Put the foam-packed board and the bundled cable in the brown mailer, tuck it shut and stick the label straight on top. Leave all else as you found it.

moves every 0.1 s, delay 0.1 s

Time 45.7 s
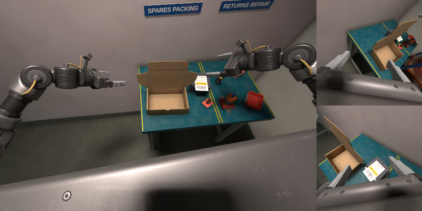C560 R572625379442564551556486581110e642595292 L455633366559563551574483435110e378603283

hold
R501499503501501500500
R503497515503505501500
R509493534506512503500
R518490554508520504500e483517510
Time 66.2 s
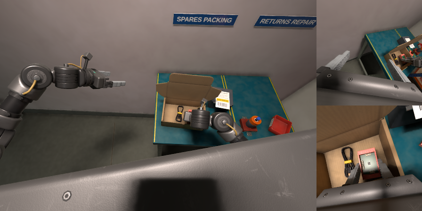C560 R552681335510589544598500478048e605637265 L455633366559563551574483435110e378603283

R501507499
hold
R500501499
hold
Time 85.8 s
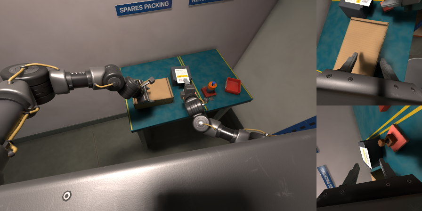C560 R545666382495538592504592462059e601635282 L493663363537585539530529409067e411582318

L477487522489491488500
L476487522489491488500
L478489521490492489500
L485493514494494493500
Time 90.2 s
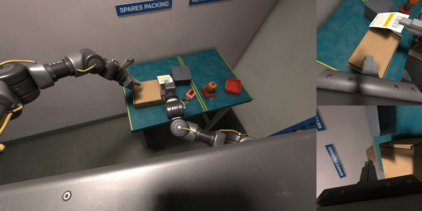C560 R514651375488527596504596474000e578640284 L479656376550582529549500413000e402579315

R461508482502497500500 L502501502
R474515488 L514506510500497500500
R488521494 L527512519500495500500
R497523497 L533515522500493500500
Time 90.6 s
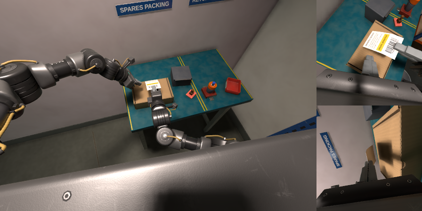C560 R498655369484524596505597476000e567642280 L482657378549582529551500414000e405580316

R501522497 L530515521500493500500
R501519496 L520515514
R500516495 L512515507
R499510496 L506515503
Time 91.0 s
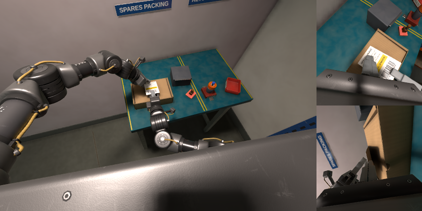C560 R497664367484524596505597476000e564643277 L492664385547582533557500418000e420584319

R500503498500500500516 L505515502
R501497501 L504510501
R501494502 L502504500
R500495502
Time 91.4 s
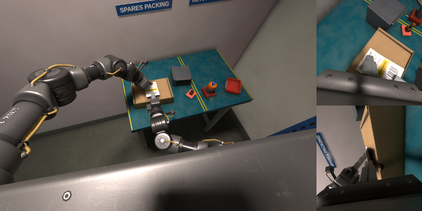C560 R497666366484524596505597476004e565643276 L495669386547582533557500418000e426587319

hold
hold
hold
hold
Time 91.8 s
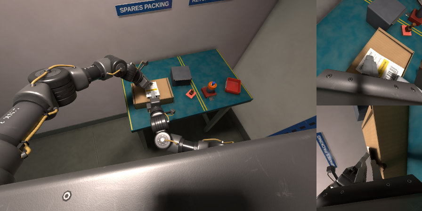C560 R497665367484524596505597476016e565643277 L495669387547582533557500418000e426587319

hold
R502498490
R505497480
R508496475e512503487
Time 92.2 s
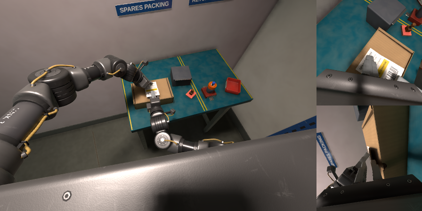C560 R497665366484524596505597476016e565643276 L495669386547582533557500418000e426587319

R511494476500500501540 L499501499
R519489475500500500540 L500495498
R528486471500500500540 L501489494
R534483469501500500540e533501472 L504489483
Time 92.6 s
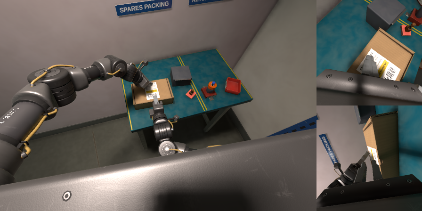C560 R502662355484525595505597476024e571644270 L495668386547582533557500418000e425587319

R534483470501500500540e531500467 L505497472
R523488481501501500527 L505506476
L502512488
R500499501500500500500 L500512498
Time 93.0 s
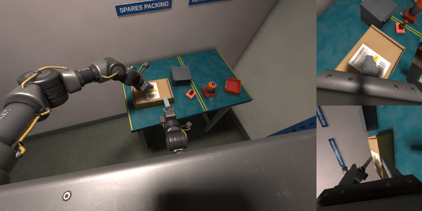C560 R514656344483524596505597476080e583644259 L497667378547582533558500418000e419588318

L500506500
L501495498
L501489494
L504489484
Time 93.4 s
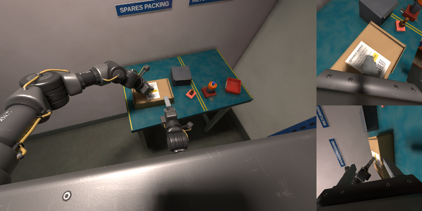C560 R514656344483525596505597476080e583644259 L497669376547582533557500418000e419589317

L505497473
L505507477
L502513488
L501511496
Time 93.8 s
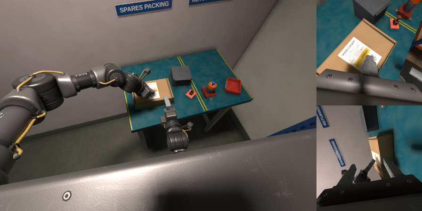C560 R514655344483524596505597476080e583644259 L499667369547582533558500418000e415590316

L501505499
hold
hold
L497489499
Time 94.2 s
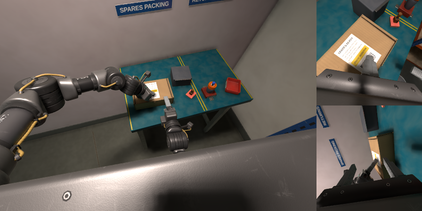C560 R514655344483524596505597476080e583644259 L499669368547582533558500418000e415591315

L492476498500500500540
L481469497500500500540
R500500499 L470471494500500500540
L463473493500500500540
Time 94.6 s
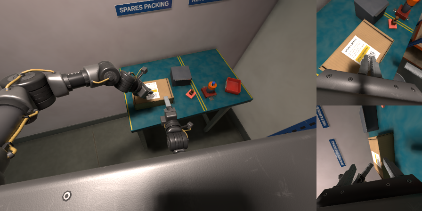C560 R514656344483524596505597476080e583644259 L493661366547582533558500418016e409587315

L462473493500500500540
L463473492499500500540
L466475492499500500528
L478484495
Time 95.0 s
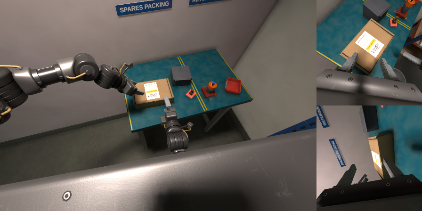C560 R514656344483524596505597476080e583644259 L478649363547582533558500418074e394579311

hold
hold
hold
hold
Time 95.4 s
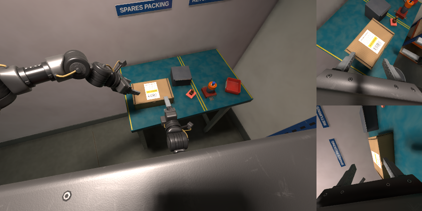C560 R514656344483524596505597476080e583644259 L474647363547582533558500418080e389576309

hold
hold
hold
hold
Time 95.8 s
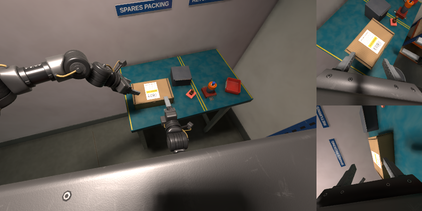C560 R514656344483524596505597476080e583644259 L474647363547582533558500418080e389576309

hold
hold
hold
hold
hold
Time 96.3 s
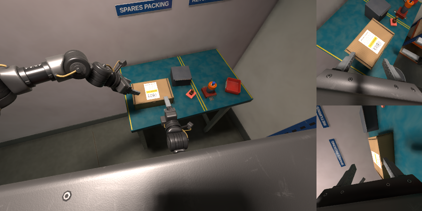C560 R514656344483524596505597476080e583644259 L474647363547582533558500418080e389576309

hold
hold
hold
hold
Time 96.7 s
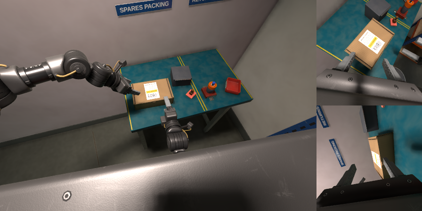C560 R514656344483524596505597476080e583644259 L474647363547582533558500418080e389576309

done
